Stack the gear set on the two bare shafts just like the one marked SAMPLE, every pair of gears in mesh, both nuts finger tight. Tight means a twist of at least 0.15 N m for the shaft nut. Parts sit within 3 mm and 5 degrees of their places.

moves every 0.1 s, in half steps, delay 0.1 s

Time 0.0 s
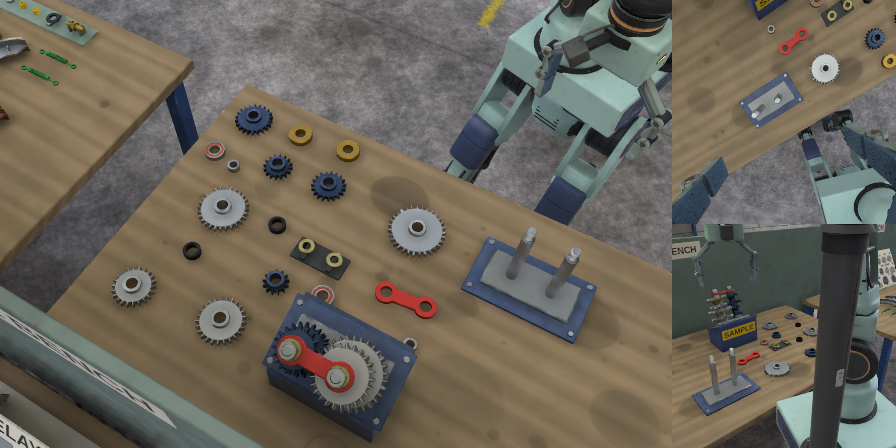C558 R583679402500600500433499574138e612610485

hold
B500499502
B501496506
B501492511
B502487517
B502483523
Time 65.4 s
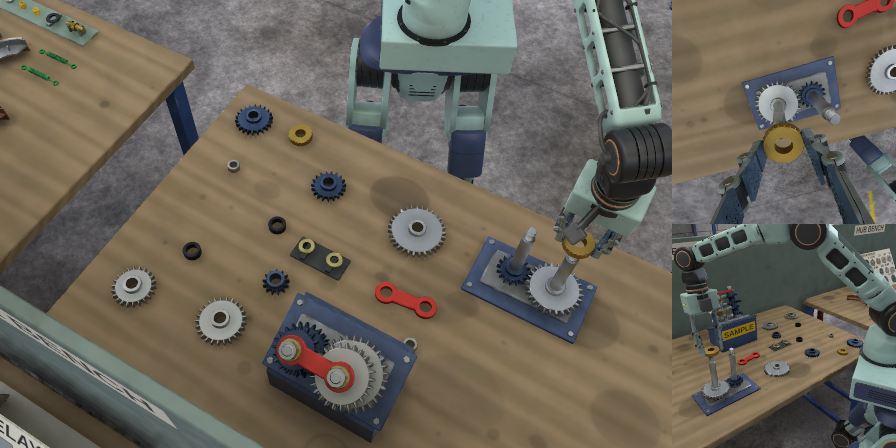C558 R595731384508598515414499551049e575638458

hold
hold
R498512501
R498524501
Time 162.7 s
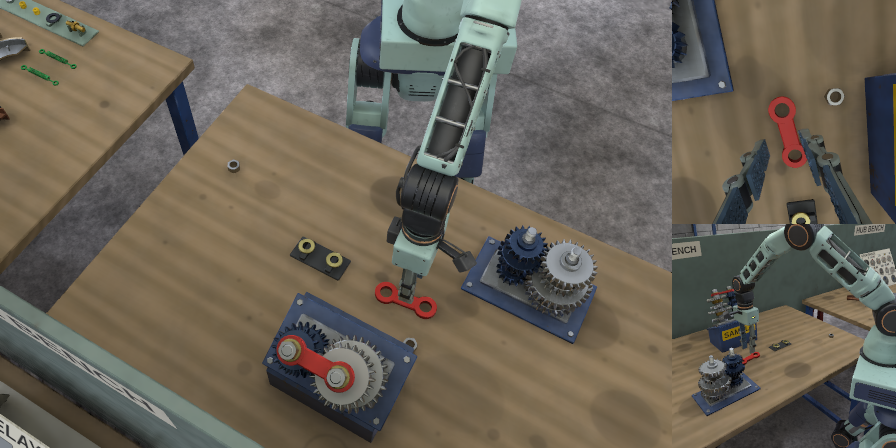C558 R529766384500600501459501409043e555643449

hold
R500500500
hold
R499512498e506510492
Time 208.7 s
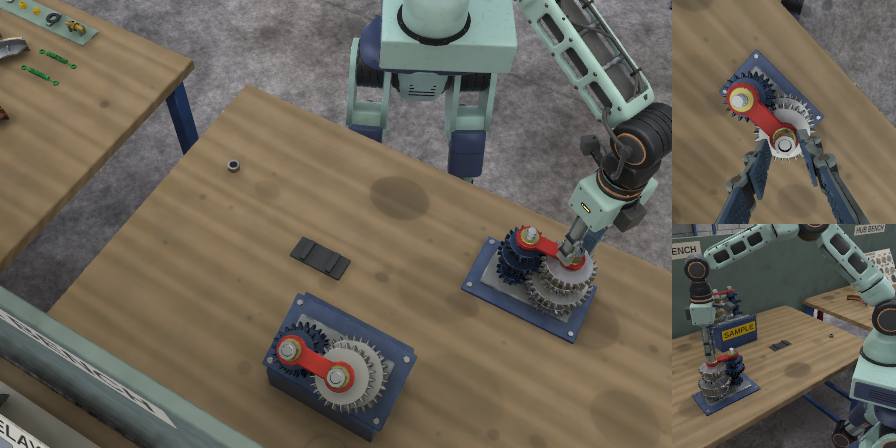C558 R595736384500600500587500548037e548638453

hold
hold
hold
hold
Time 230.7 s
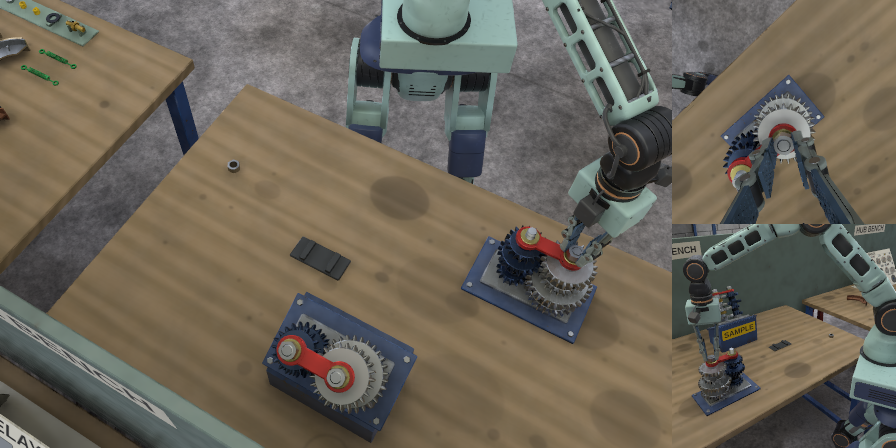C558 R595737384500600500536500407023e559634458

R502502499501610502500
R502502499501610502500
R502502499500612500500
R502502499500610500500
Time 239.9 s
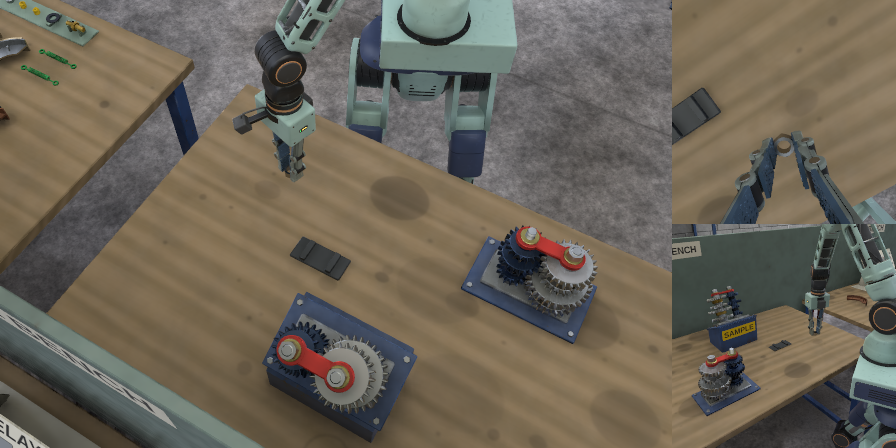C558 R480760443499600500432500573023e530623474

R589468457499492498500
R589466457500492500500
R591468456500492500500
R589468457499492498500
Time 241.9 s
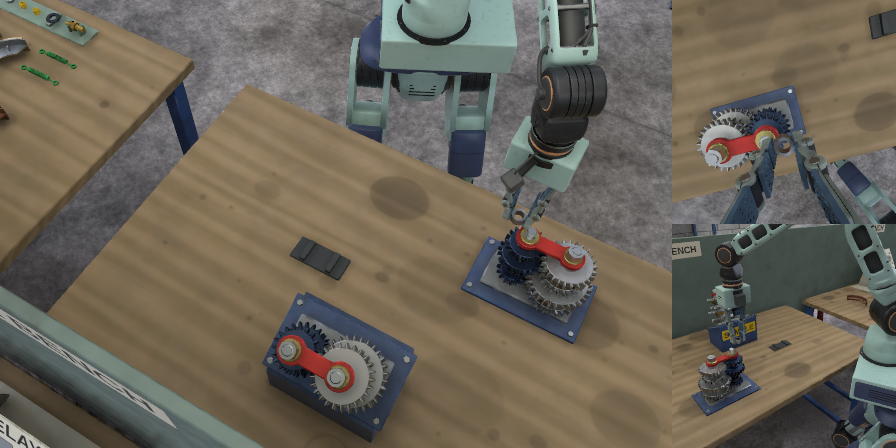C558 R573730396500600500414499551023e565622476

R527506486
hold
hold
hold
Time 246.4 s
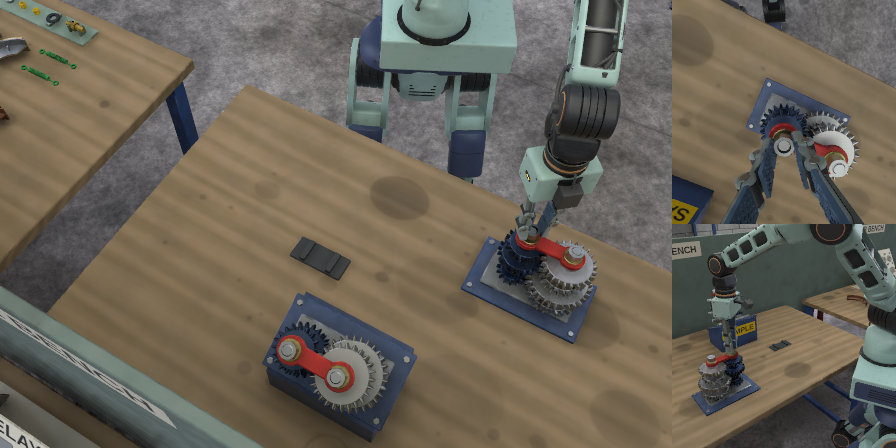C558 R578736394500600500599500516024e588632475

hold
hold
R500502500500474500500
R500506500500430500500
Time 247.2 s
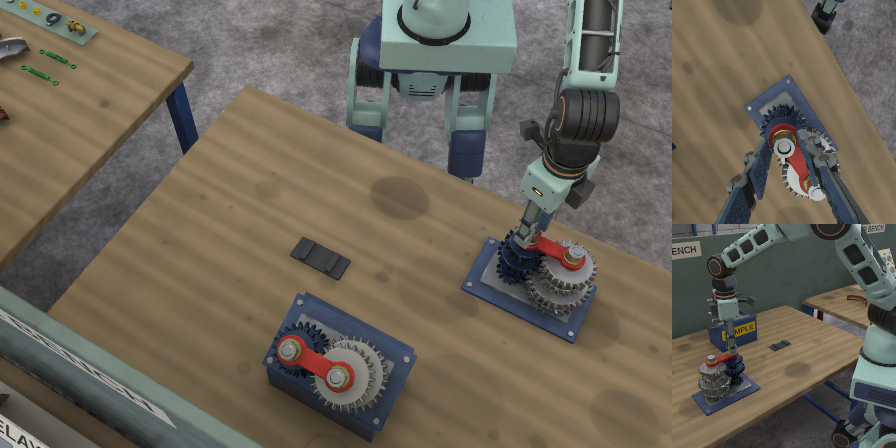C558 R578737394500600500569500572037e583630474

R500500500500394500500
R500500500500396500500
R500498500500396500500
R500498500500392500500
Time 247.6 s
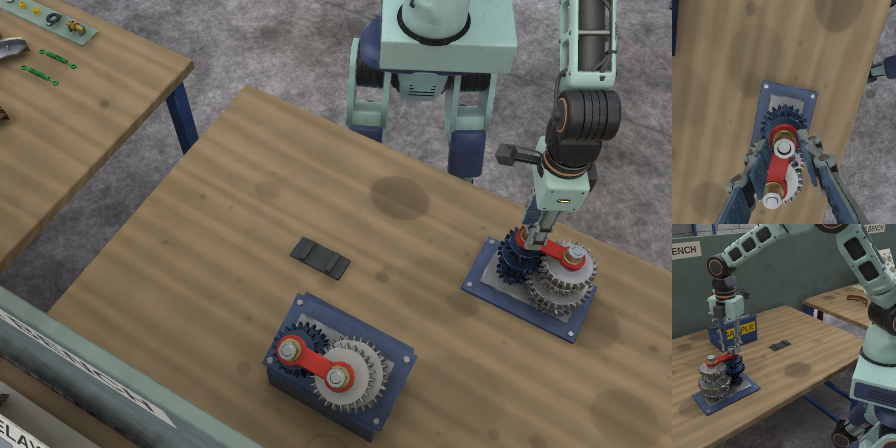C558 R578737394500600500496500600037e576627473

R500500500500396500500
R500500500500394500500
R500500500500394500500
R500500500499394498500
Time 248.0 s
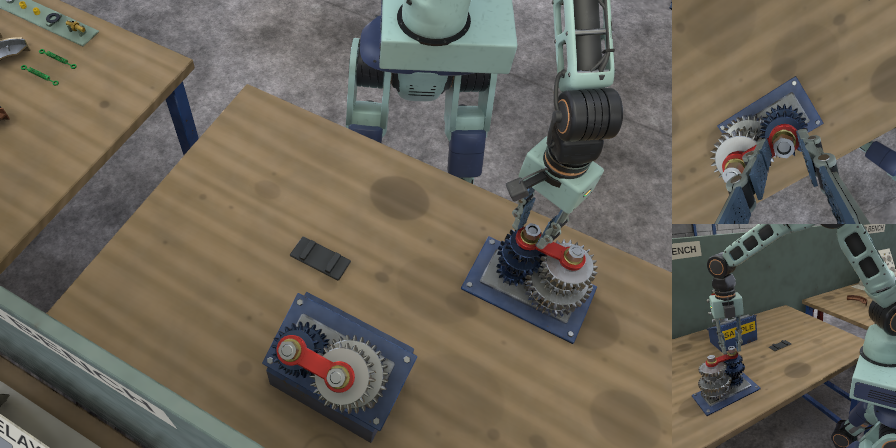C558 R578737394499600500425500566037e570626472

R500500500499394498500
R500500500500394500500
R500500500500396500500
R500500500500394500500e484498497
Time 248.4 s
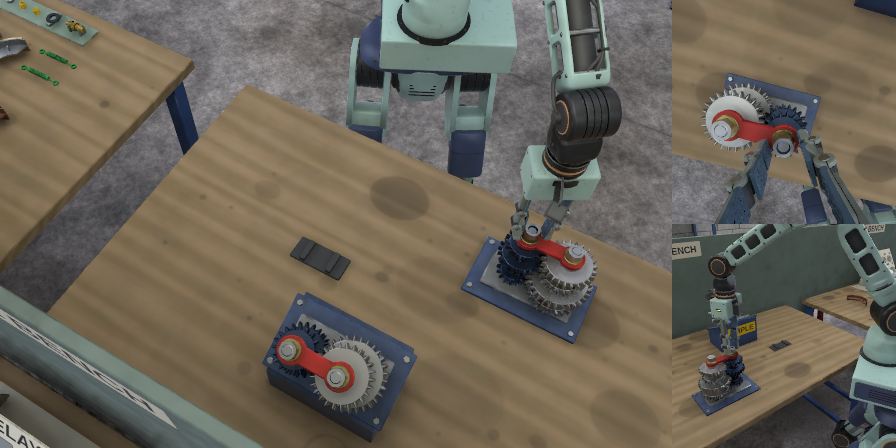C558 R578737394500600500400500491037e565625470

R498500501498394501500
R500500500498396501500
R500500500500396500500
R500500500500392500500
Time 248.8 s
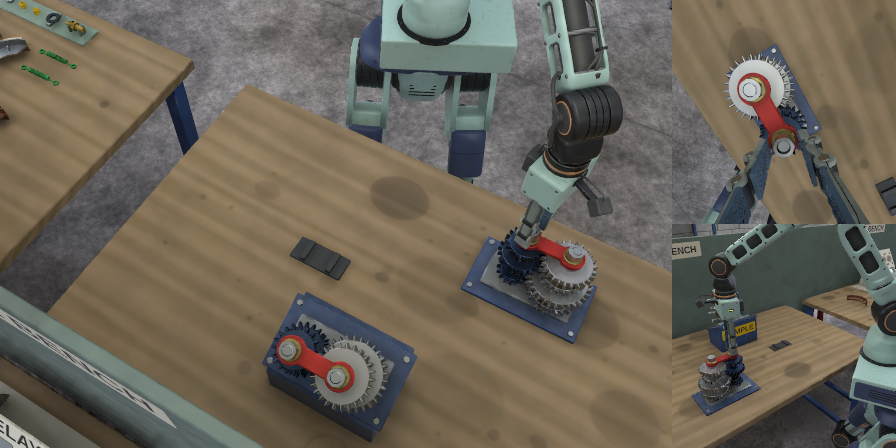C558 R578737394500600500437500423037e561625470

R500500500500394500500
R500500500500394500500
R500500500500396500500
R500500500500396500500
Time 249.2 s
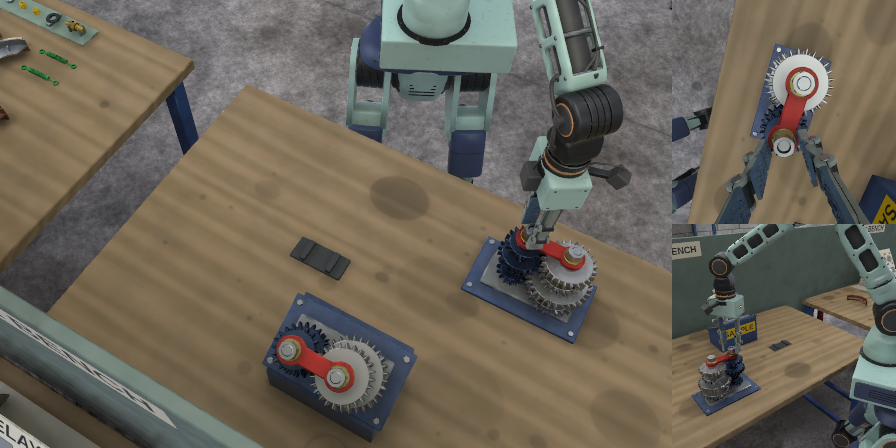C558 R578737394500600500522500403037e554625468

R500500500500422500500
R500500500500466500500
R500500500
R500500500500500500477
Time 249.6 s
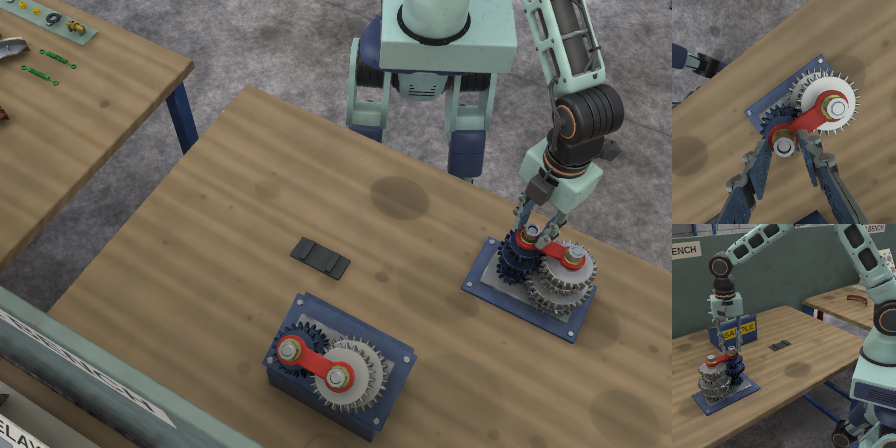C558 R578737394500600500563500422037e552625467

hold
hold
hold
hold
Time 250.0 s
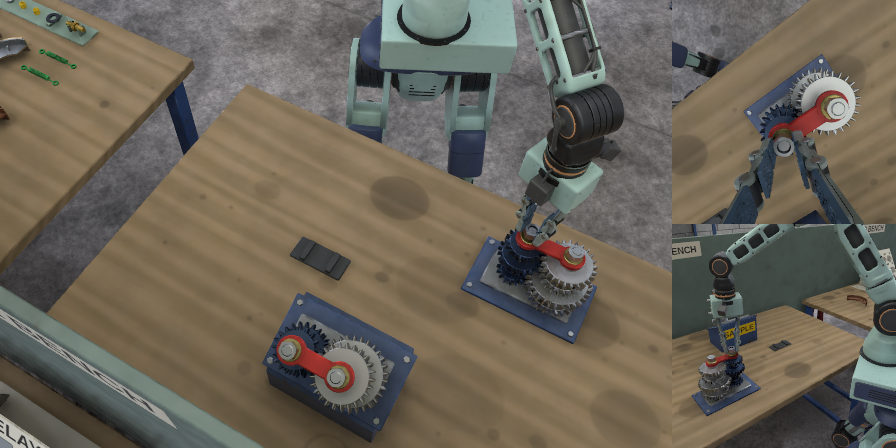C558 R578737394500600500563500422024e552626467

hold
hold
R500500500500528500500
R500500500500572500500
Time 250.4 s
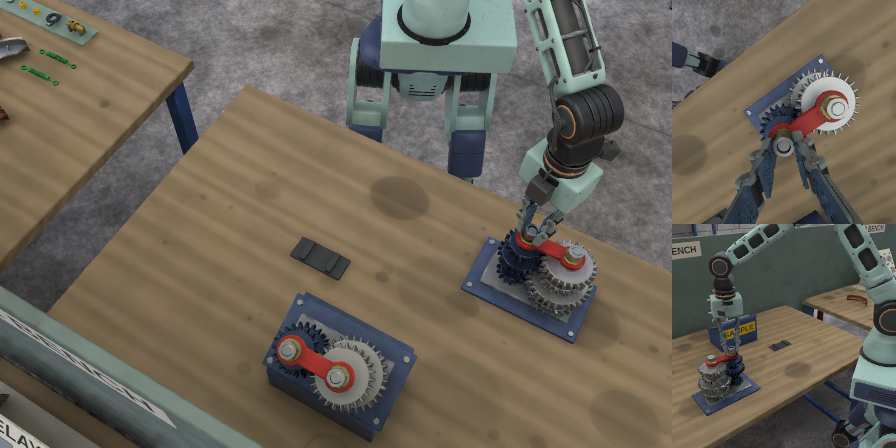C558 R578737394500600500563500422023e552625467

R500500500500600500500
R500500500500606500500
R500500500500604500500
R500500500500606500500
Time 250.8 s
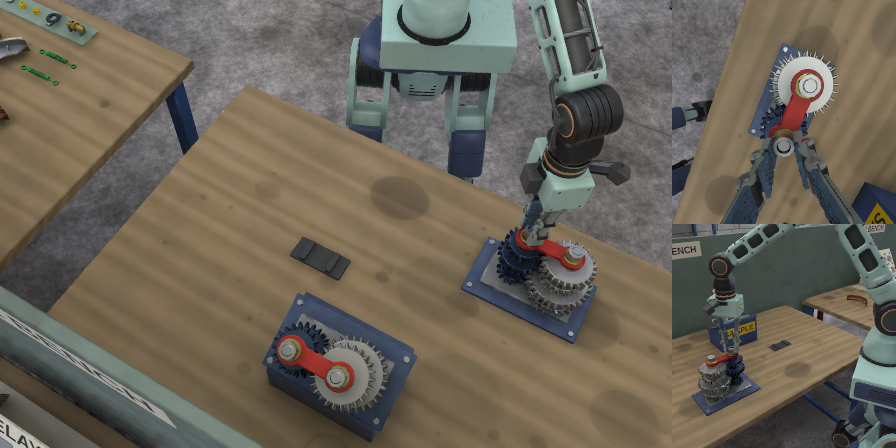C558 R578737394500600500503500400023e556625468

R500500500500606500500e528500507
R500500500500604500500
R500500500500606500500
R499502498500604500500
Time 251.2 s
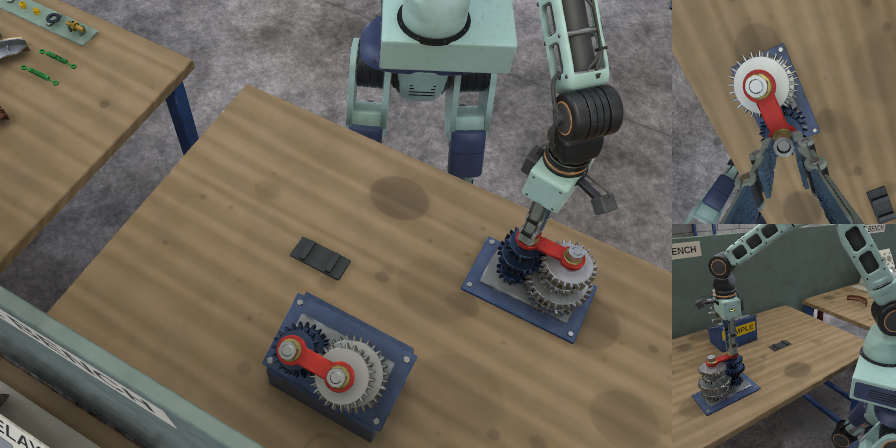C558 R578737394500600500429500429023e561625470

R499502498500604500500
R499502498500606500500
R499502498500606500500
R499502498499608498500
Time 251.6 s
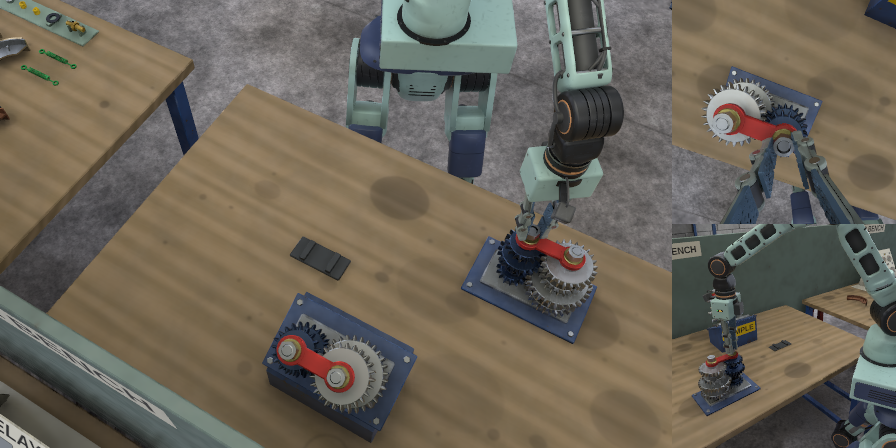C558 R578737394499600500401499511023e567625471

R499502498499606498500
R499502498502606499500e529506505
R499502498500608500500
R497502499500608500500
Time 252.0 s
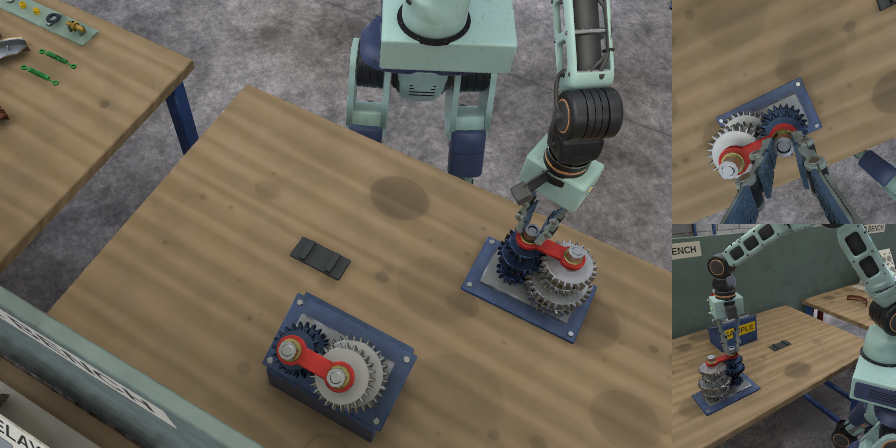C558 R578737394500600500439500579023e573626472

R497502499500606500500
R497502499500606500500
R498502501500606500500
R498502501500604500500
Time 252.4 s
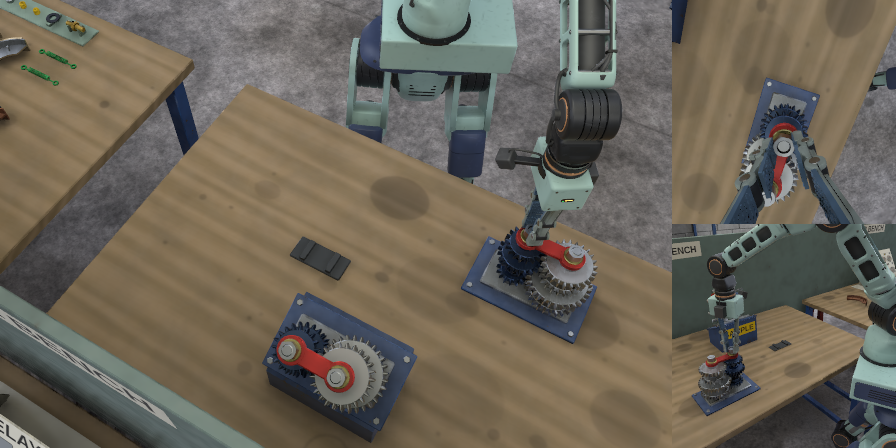C558 R578737394500600500506500600023e577628473

R498502501500606500500
R498502501502606499500e535516503
R498502501502606499500
R498502501502606499500
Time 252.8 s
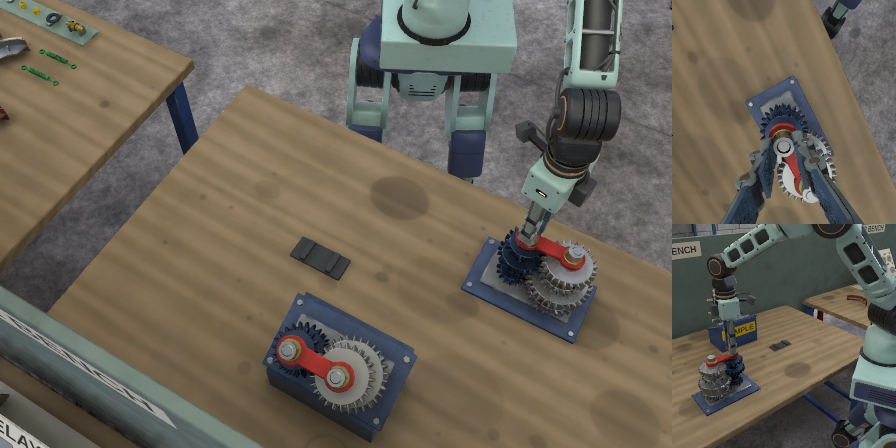C558 R578737394500600500581500558023e586631474

R498502501500580500500
R500502500500532500500
R500502500502508499500
hold
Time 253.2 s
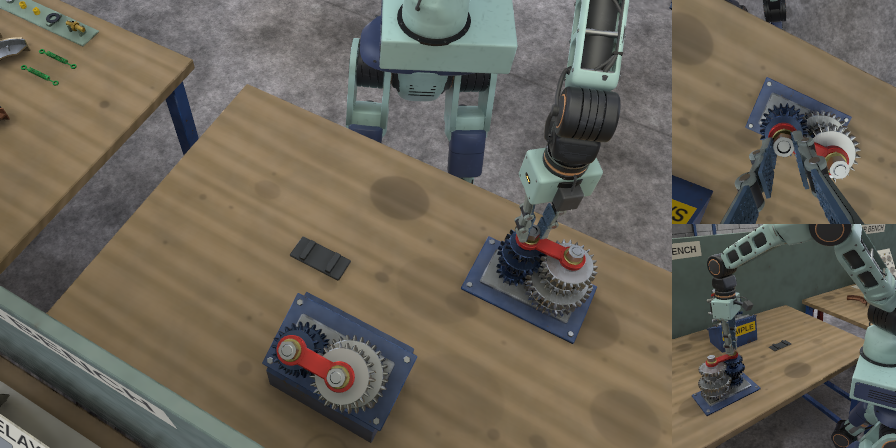C558 R578737394500600500599500516023e589632474

R500502500500500500514
hold
hold
hold
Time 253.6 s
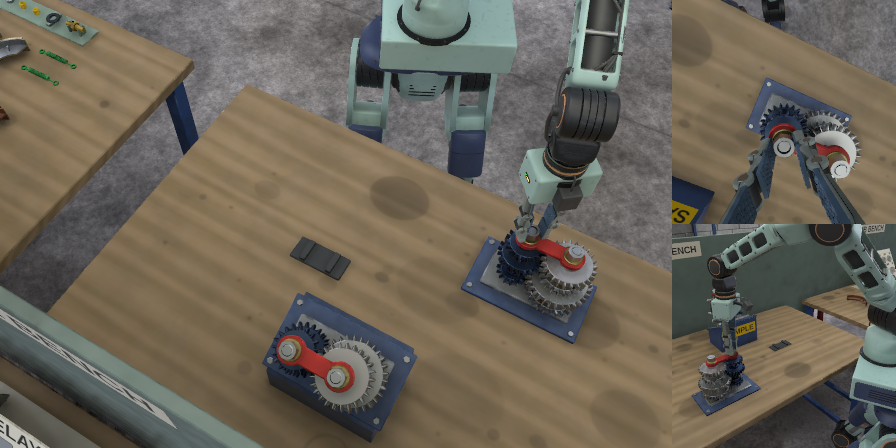C558 R578737394500600499599500515031e589632475

hold
R500500500500472500500
R500500500500428500500
R498500501500400500500
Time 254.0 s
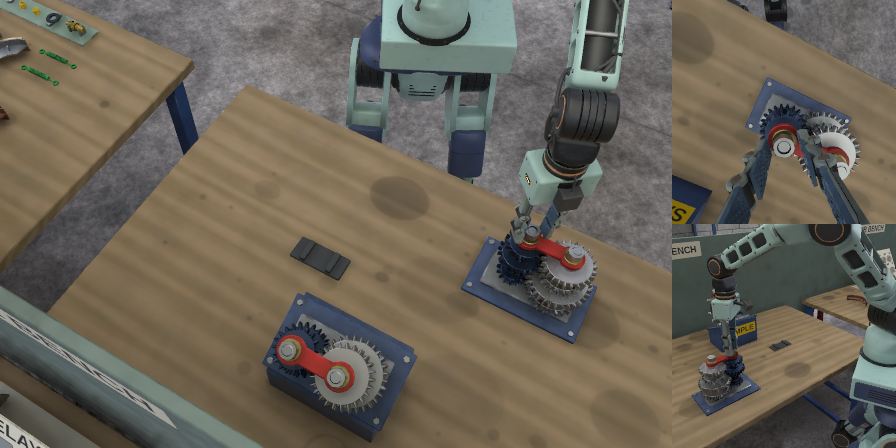C558 R578737394500600500597500523037e588632474

R498500501500396500500
R500498500500394500500
R502498499500394500500
R500500500500392500500
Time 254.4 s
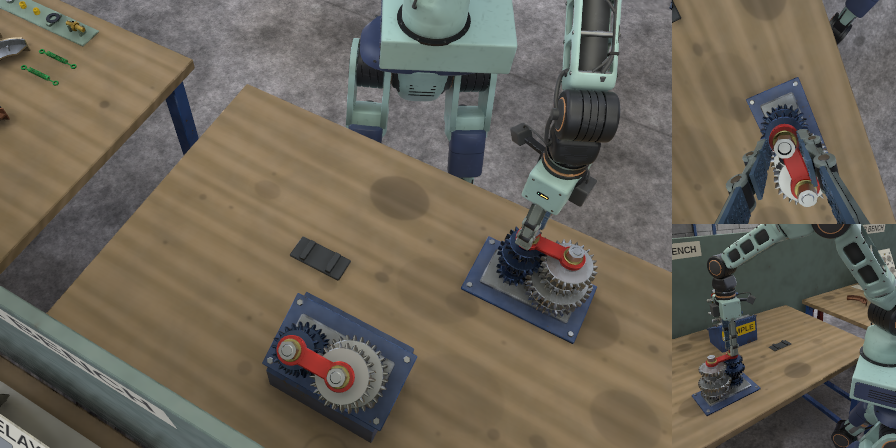C558 R578737394500600500544500590037e579628473

R500500500499396498500
R500500500499396498500
R500498500498394501500
R500500500498396501500
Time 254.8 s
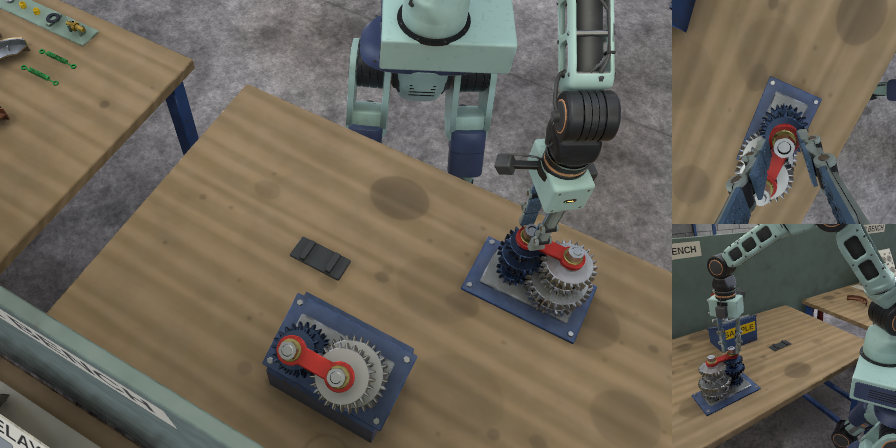C558 R578737394500600500466500594037e573626472

R500500500500394500500
R498500501500394500500
R500500500500394500500
R500500500500396500500
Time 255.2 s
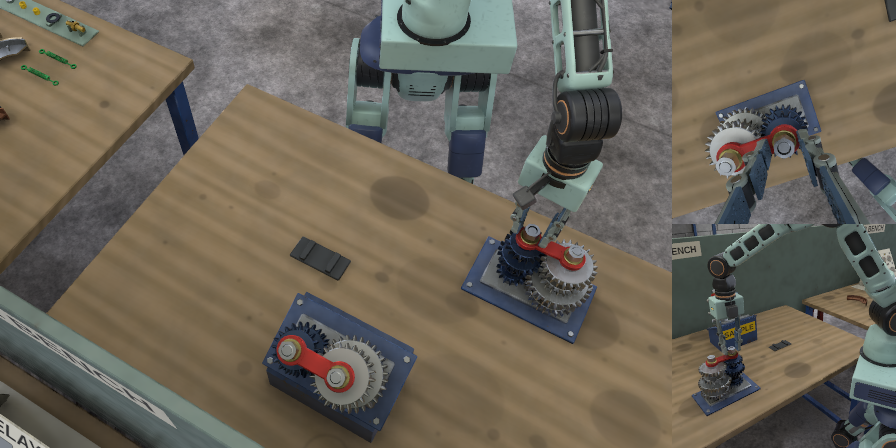C558 R578737394500600500408500540037e567625471

R500500500500396500500e484498497
R500500500500394500500
R500500500500394500500
R500500500500396500500
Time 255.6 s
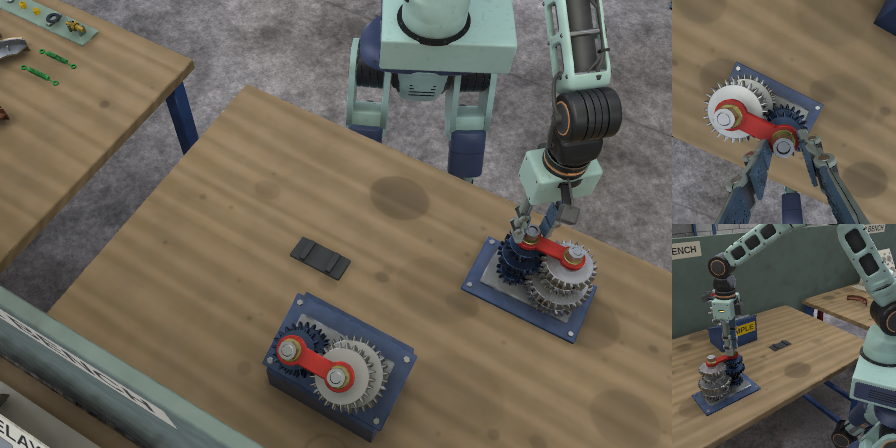C558 R578737394500600500404500471037e564625470

R500498500500396500500
R500498500500394500500
R500500500500394500500
R500502500500396500500
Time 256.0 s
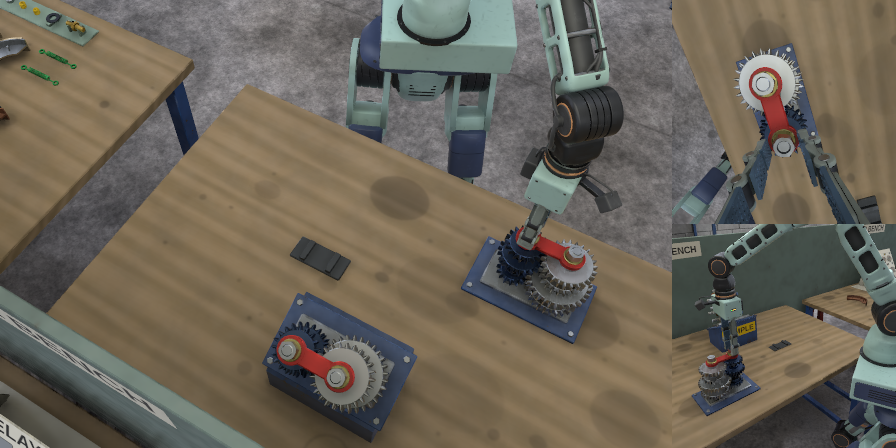C558 R578737394500600500455500411037e559625469

R500500500500394500500
R500500500500394500500
R498500501500396500500
R498500501500422500500
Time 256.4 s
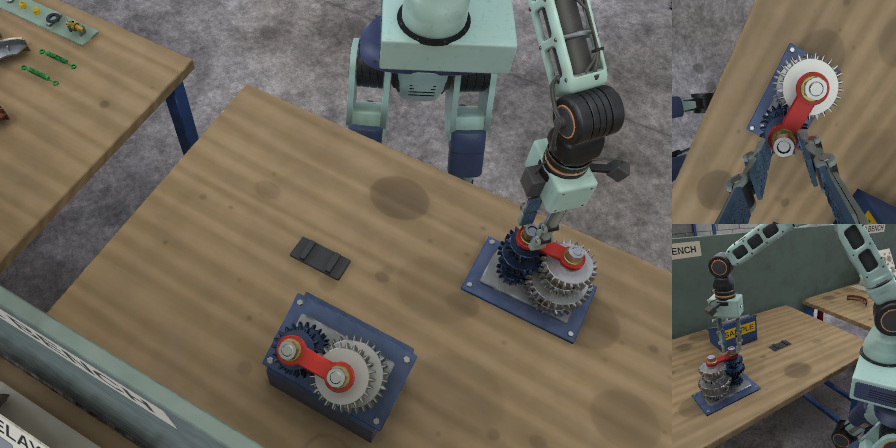C558 R578737394499600500542500409037e553626467

R500500500499466498500
hold
R500500500500500500477
hold
